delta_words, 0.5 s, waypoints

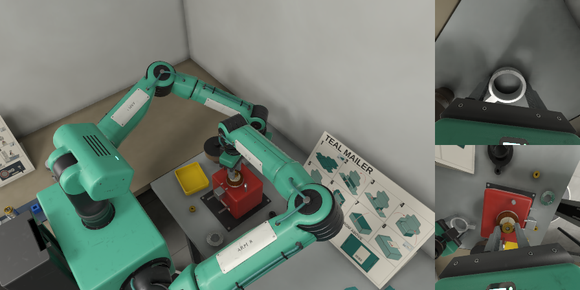R 10 962 704, 0 100 0, -52 0 -85, 31. L 101 1126 910, 1 100 0, 95 0 -31, 75. Base. Camera 1142, -4 76 65, 100 5 0

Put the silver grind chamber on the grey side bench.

R down 7 cw 10 close 1 L down 1 tipaway 0 close 10 B500500500
